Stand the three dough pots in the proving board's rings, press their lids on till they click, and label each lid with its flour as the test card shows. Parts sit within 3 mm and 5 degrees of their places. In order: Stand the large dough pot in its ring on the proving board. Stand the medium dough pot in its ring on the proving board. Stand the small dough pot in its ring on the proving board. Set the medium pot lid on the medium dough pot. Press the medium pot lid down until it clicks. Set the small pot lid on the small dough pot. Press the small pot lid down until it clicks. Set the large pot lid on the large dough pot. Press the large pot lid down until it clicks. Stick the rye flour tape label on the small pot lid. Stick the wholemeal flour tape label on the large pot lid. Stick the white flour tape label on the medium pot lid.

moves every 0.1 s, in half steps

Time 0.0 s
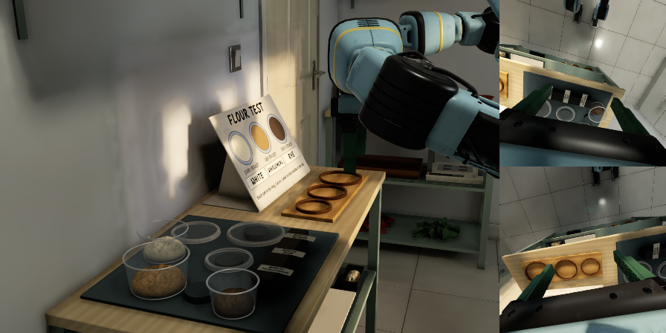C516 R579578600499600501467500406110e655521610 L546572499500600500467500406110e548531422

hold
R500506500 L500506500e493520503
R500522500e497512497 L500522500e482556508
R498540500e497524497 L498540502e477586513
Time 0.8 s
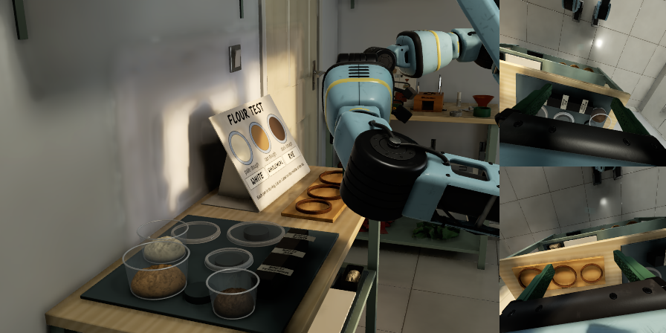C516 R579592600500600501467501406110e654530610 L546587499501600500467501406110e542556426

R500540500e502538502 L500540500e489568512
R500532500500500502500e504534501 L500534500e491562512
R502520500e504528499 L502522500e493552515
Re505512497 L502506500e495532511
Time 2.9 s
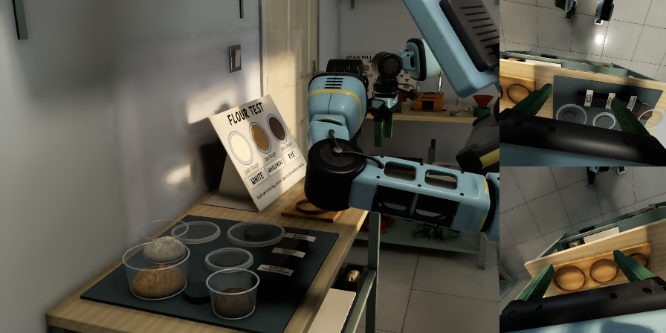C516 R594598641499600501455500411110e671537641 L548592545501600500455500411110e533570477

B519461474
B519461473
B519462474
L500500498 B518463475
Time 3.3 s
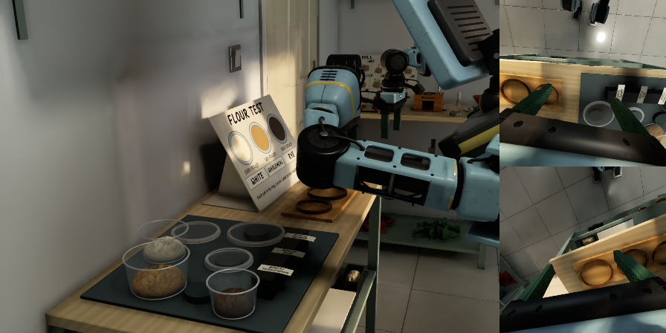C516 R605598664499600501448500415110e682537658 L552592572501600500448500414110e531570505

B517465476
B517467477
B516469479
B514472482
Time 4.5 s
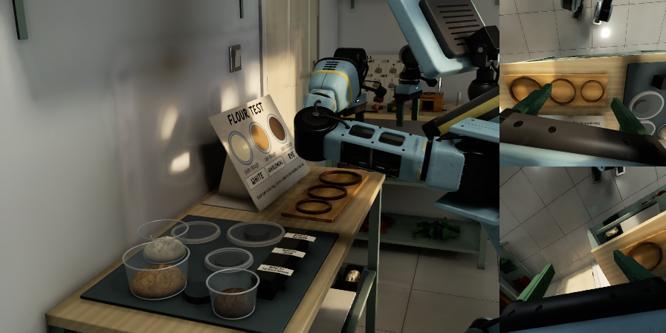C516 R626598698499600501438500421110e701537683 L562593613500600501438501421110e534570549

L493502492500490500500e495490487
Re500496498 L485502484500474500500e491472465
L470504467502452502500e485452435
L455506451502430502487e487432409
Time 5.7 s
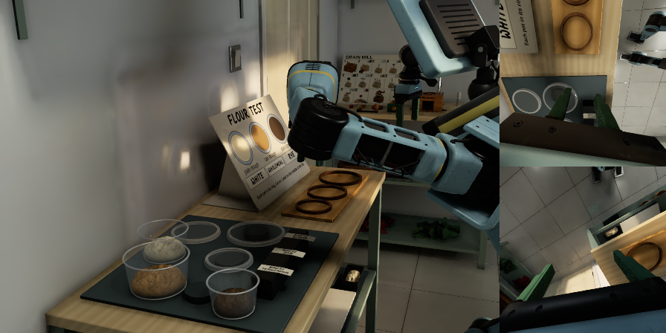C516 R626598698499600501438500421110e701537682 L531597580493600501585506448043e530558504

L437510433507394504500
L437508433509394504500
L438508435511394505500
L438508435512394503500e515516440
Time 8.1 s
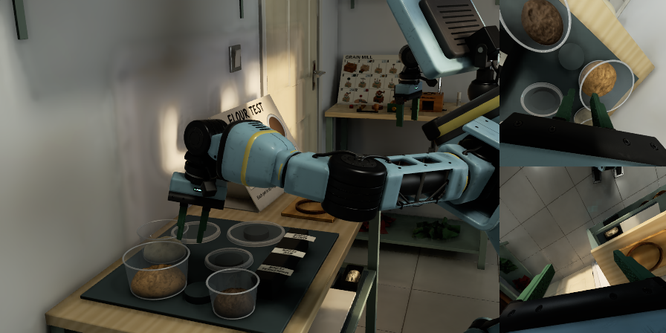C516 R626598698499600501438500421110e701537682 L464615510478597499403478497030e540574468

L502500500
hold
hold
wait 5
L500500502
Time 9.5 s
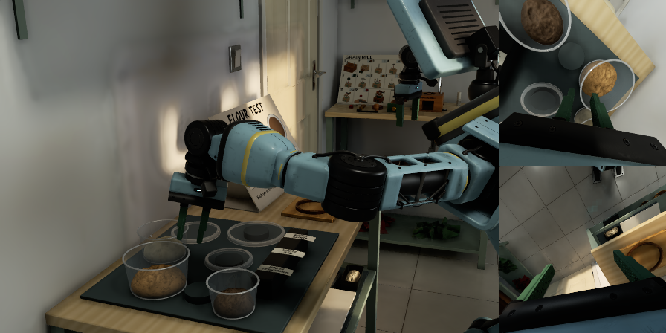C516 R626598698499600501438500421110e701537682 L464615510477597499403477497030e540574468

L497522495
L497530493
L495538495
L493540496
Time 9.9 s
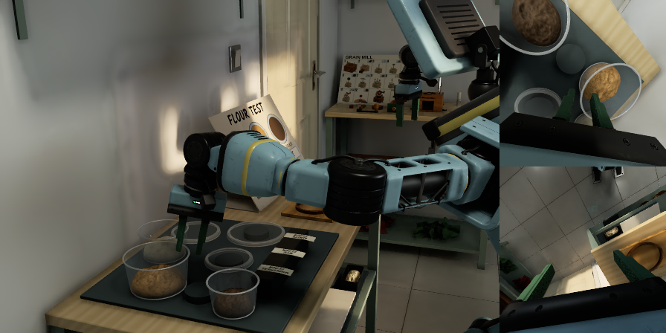C516 R626598698499600501438500421110e701537682 L463622509478597499403478497030e541576468

L492540498
L492534500
L496522501
L498514500
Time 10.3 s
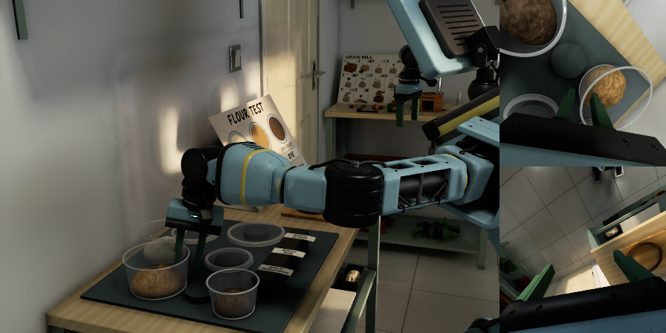C516 R626598698500600501438500421110e701537682 L462628509478597499403478497030e540577468

hold
hold
L500500500500500500470
hold
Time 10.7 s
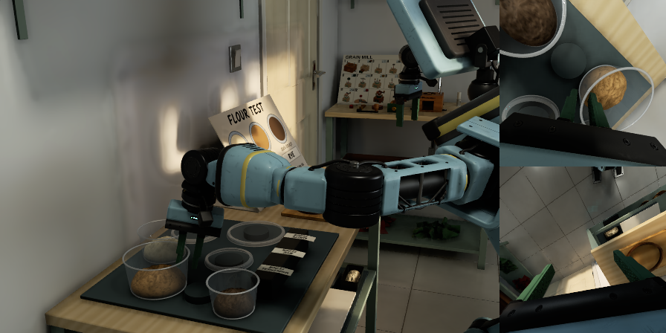C516 R626598698499600501438500421110e701537682 L462629509477597499403477497014e540578468

hold
L500500500
hold
hold
L498492500
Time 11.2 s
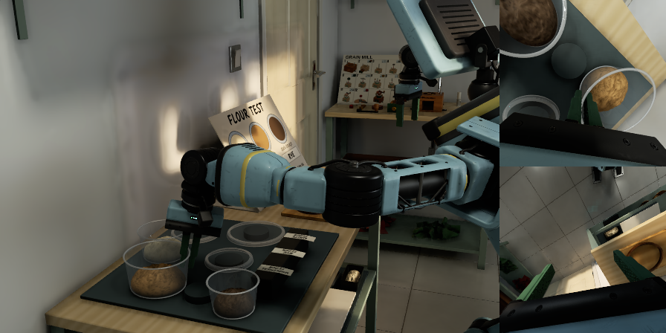C516 R626598698500600501438500421110e701537682 L462629509478598499402478497007e540578468

L498484500
L498466502
L502452502
L513442507500504502500
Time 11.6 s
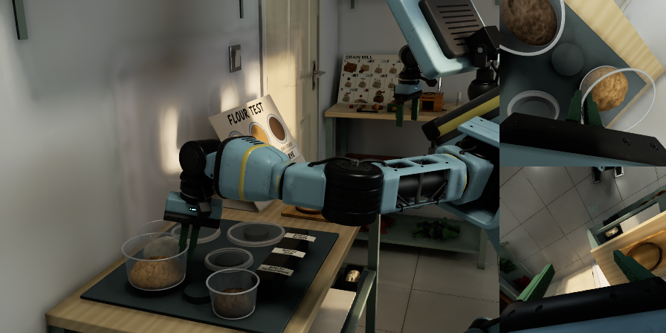C516 R626598698500600501438500421110e701537682 L462623509478598499402478497007e540576469

L526444512500508502500
L549452521500516500500
L569462531498522498500
L587472541498528498500e522498474
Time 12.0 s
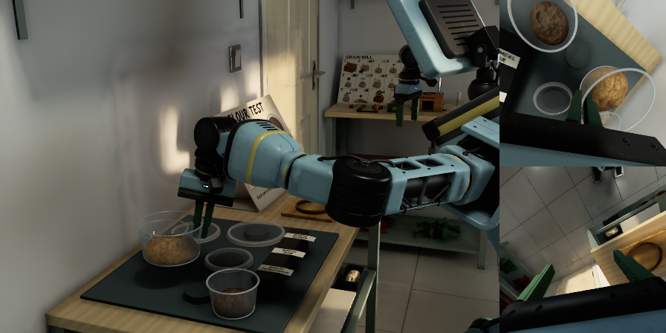C516 R626598698500600501438500421110e701537682 L471613513479598501403479508007e542576465

L600478546498532498500
L602480549499532496500
L599482554499532496500
L588488564498530498500
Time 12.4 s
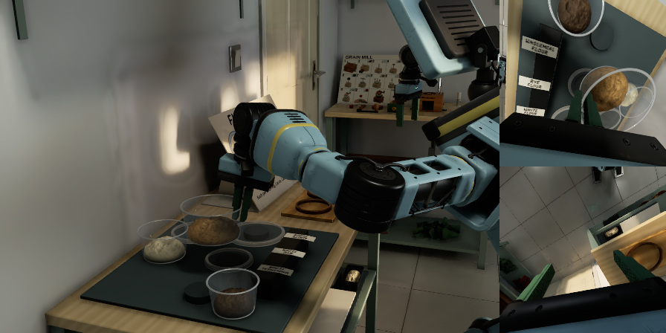C516 R626598698500600501438500421110e701537682 L492609524482598504406481530007e546576461

L580494577500530498500
L567498588500528498500
L559502597502526500500
L554504602502526500500
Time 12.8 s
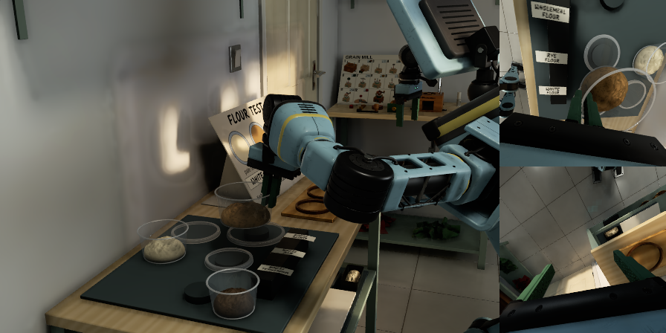C516 R626598698500600501438500421110e701537682 L507608542484598508415482549007e541573467

L552504601502528500500
L551504603502528500500
L552504601502526500500e470472571
L552504601502526500500
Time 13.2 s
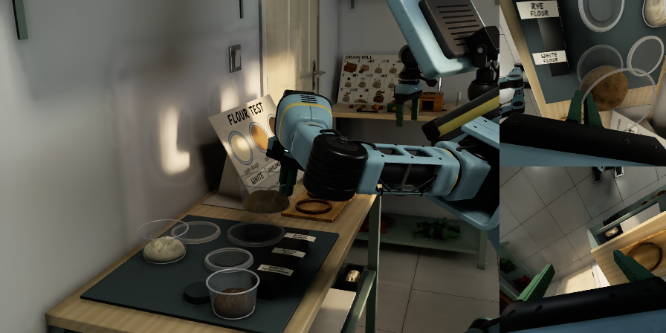C516 R626598698500600501438500421110e701537682 L518610564487598511426483565006e533568482

L552502601502526500500
L552504599502524500500
L552502601504526501500
L550502601504526501500e490484592
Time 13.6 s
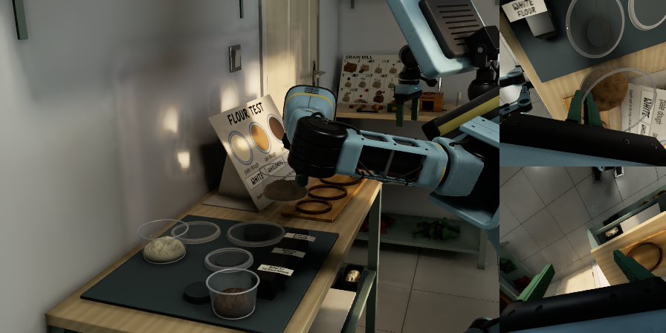C516 R626598698500600501438500421110e701537682 L529611587489598514440482578006e528564502

L550502599502526500500e496484593
L550502599502526500500e502488597
L552504601504526501500e507492598
L552502601504526501500
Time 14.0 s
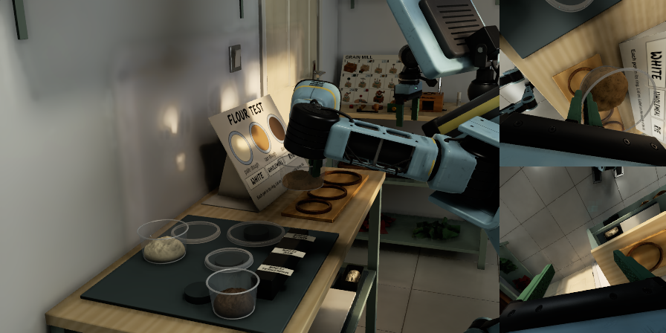C516 R626598698500600501438500421110e701537682 L539612608492598517456482588006e528562523

L552502601504526501500
L550504601504526501500
L550502601504526501500
L550502601502526500500
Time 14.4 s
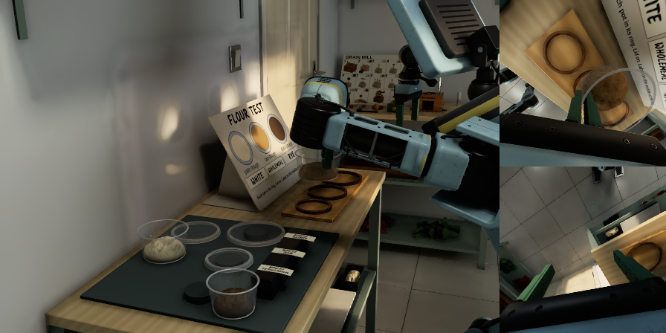C516 R626598698500600501438500421110e701537682 L550613630496598519474481595006e533563545

L551502603503526503500
L552500599505526503500
L551500595506528501500
L544506581506524501500
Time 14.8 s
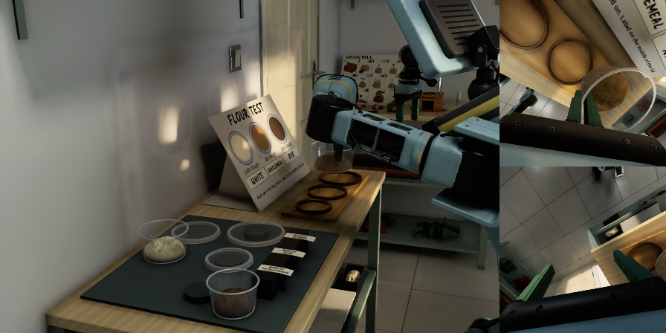C516 R626598698500600501438500421110e701537682 L562614652500598520494480598006e544565565

L533512563506520501500
L520518539504512501500
L508520518502506500500
L503516507
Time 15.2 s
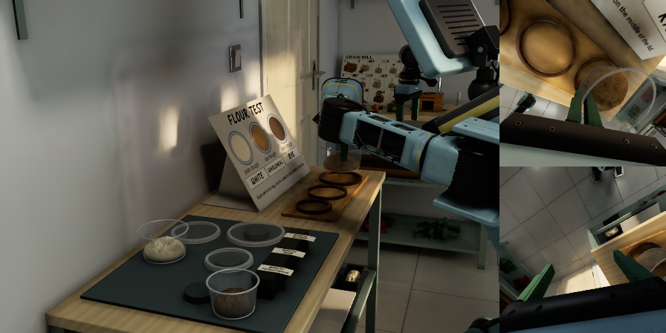C516 R626598698500600501438500421110e701537682 L567618661501598521504479598006e551569573

L500510502
L500504500504500501500
hold
hold
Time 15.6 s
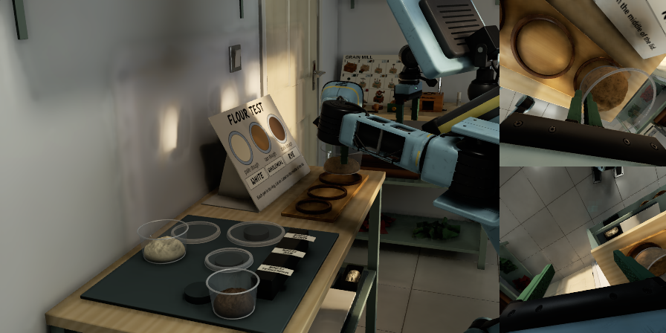C516 R626598698500600501438500421110e701537682 L567620661501597523505477597006e550570573

hold
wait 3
L498500502
L498504502500500500500
L498512502498500500500
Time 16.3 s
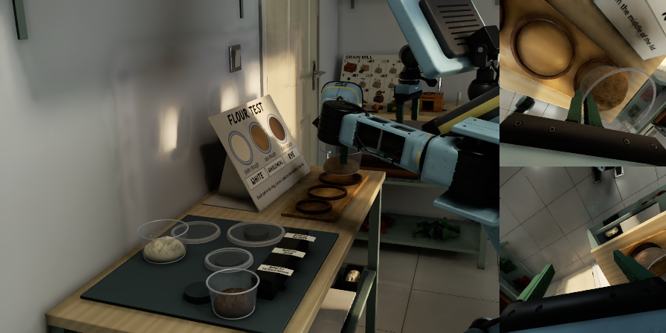C516 R626598698500600501438500421110e701537682 L567620661501598522505478597006e551570573

L498516502498500500500
L498520502498500502500
L500520500498500502500
L500518500
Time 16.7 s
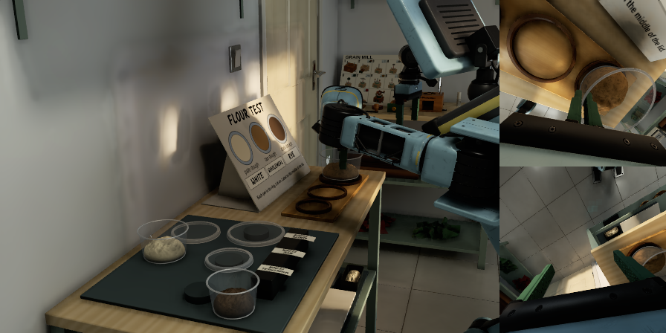C516 R626598698500600501438500421110e701537682 L567625662501598519505481598006e552572575

L500514500
L500508500
L500506500500500500516
hold
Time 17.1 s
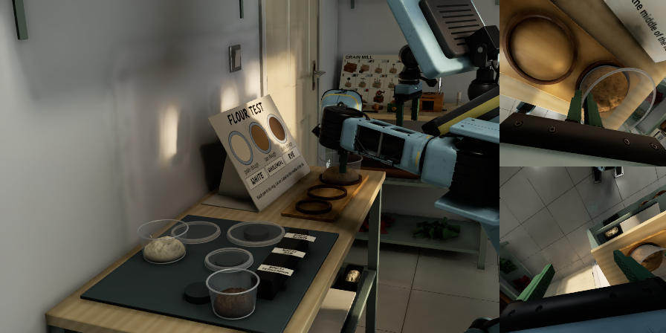C516 R626598698500600501438500421110e701537682 L566627662501598519505481598013e552573575

L500502500
hold
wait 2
L500492498
L499482496
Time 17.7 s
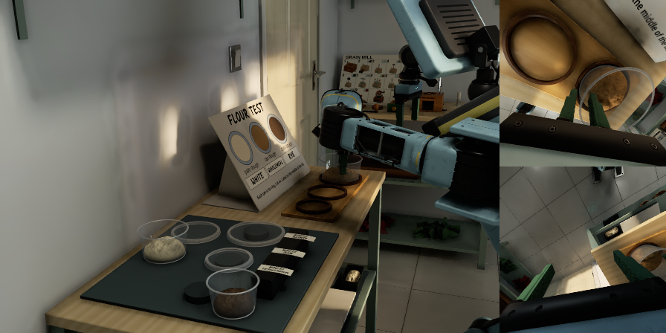C516 R626598698500600501438500421110e701537682 L566627661501598519505481598022e552573575

L499464494e499474496
L498450489
L492442482500498500500
L484442472500494500500
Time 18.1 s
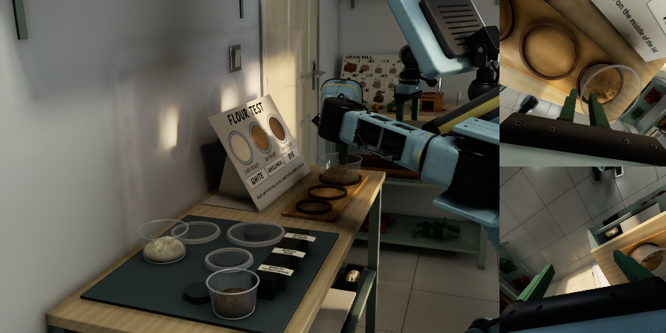C516 R626598698499600501438500421110e701537682 L566617659501598519504481598022e550567573

L469454456500490500500
L453470443498484500503
L438484429498480500500
L429494421498478500500
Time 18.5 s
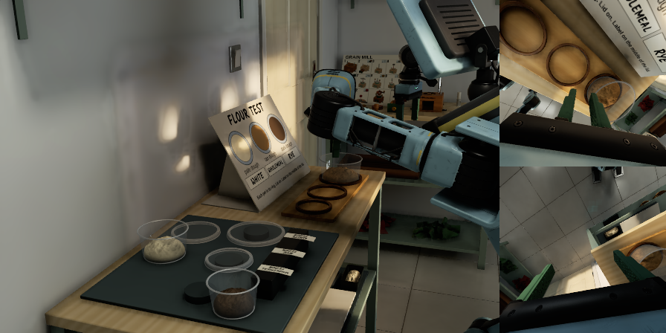C516 R626598698499600501438500421110e701537682 L556610647498598519493481598025e542563561

L426498418498476500500
L424498418498474500504
L424498418498474500500
L426498418498476500500e471494418
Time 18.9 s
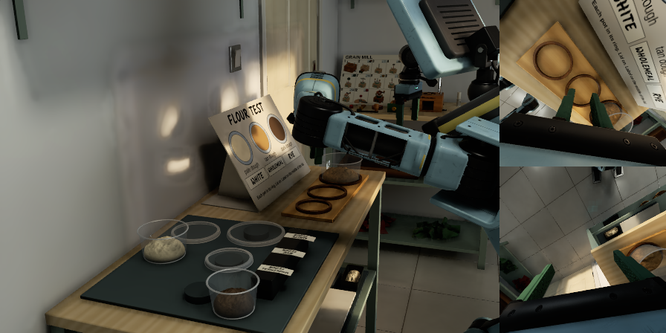C516 R626598698499600501438500421110e701537682 L540609629495598518475482595029e533563543

L426498418498476500500
L426498418498474500500
L426500418498474500500
L425498420500474502500
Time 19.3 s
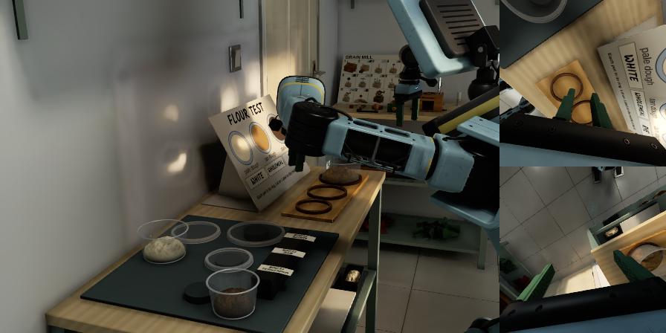C516 R626598698499600501438500421110e701537682 L524609612492598516458483589029e529563526

L424498418500474502500
L424496418500474500500
L424498418500474500500e500502434
L423498420500474502500
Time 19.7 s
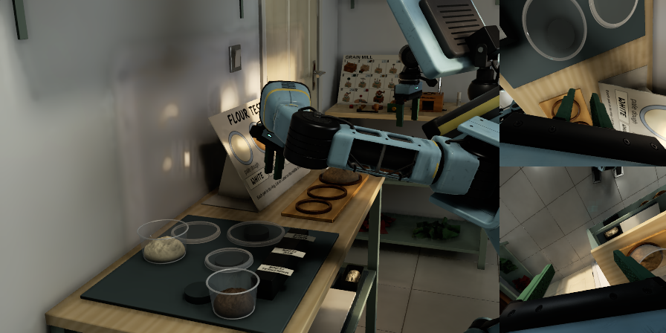C516 R626598698499600501438500421110e701537682 L508608594489598514441482579029e528564510

L425498420500474502500
L426496418500474502500
L424498418502474502500
L425498420502474502500
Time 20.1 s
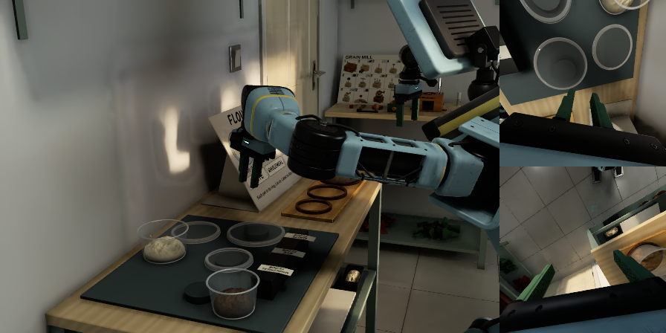C516 R626598698499600501438500421110e701537682 L492608576485598512427481566029e529566498

L424498418502474502500e509502459
L424496418502476502500
L423496420502476502500
L425500420502476502500
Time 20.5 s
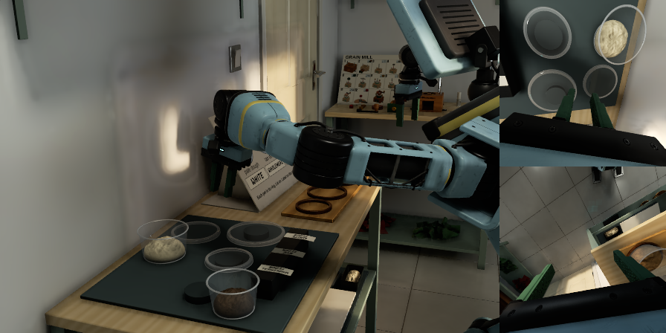C516 R626598698499600501438500421110e701537682 L476607558482598510417479551029e530568491

L427502423502476502500
L433508432502478502500
L446520449502484502500
L458530466502490502500
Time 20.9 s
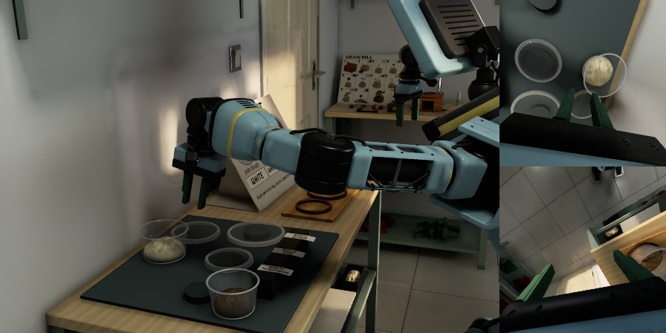C516 R626598698499600501438500421110e701537682 L462610543480597509410478538029e531570489

L475538484500494500500
L484540497
L493532503
L496518501
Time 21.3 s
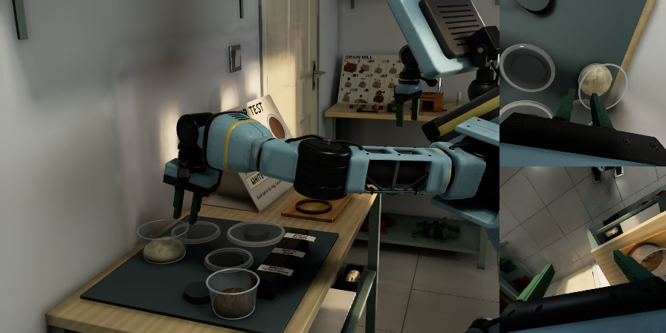C516 R626598698500600501438500421110e701537682 L458617541480598508409478535029e530573490

L498508500
hold
hold
hold
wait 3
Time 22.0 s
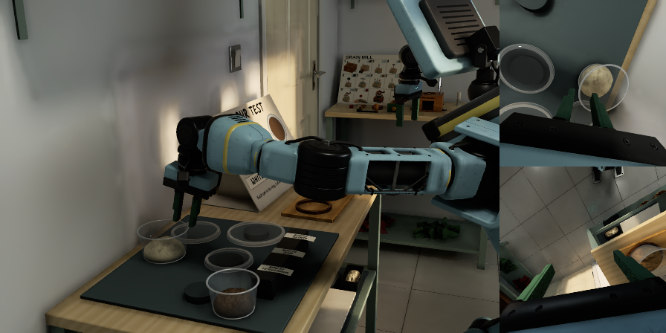C516 R626598698500600501438500421110e701537682 L458618541479597508409478535029e530573490

L500504498
L500508498
L501516496
L501522496e501502496
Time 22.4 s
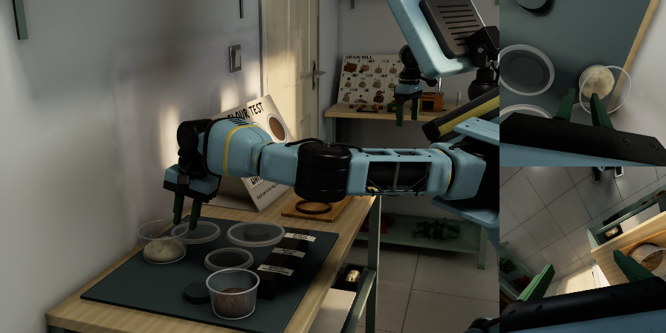C516 R626598698500600501438500421110e701537682 L458621541479597508409478535029e530574489

L498530498e501504496
L496534499e500508500
L494536501
L494530501
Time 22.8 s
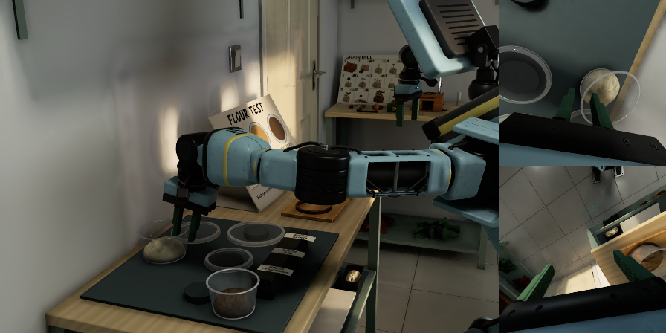C516 R626598698500600501438500421110e701537682 L457628541479598508409478535029e530575489

L496518501
L498510502
L500506502
L500502500
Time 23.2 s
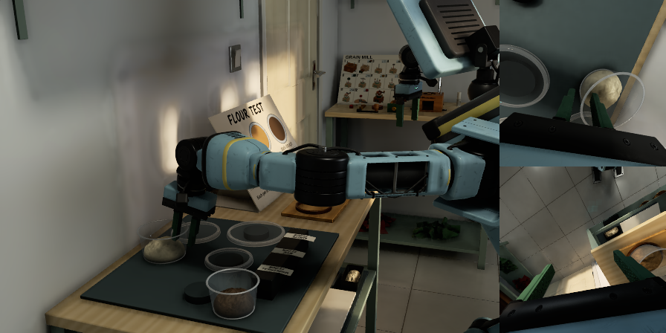C516 R626598698500600501438500421110e701537682 L456630541479597508409478535029e530576490

hold
L500500498500500500471
hold
L500500500
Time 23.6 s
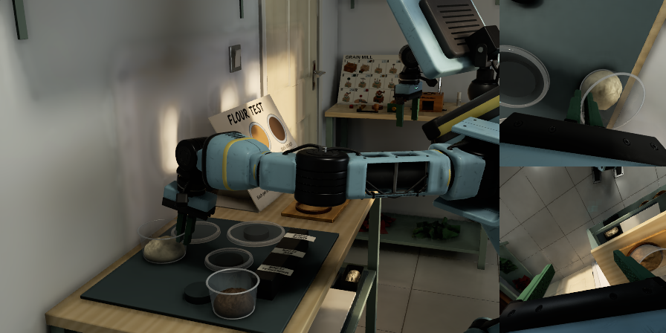C516 R626598698499600501438500421110e701537682 L456630541479597508409478535007e530576490

hold
hold
hold
L500492500
L500484500
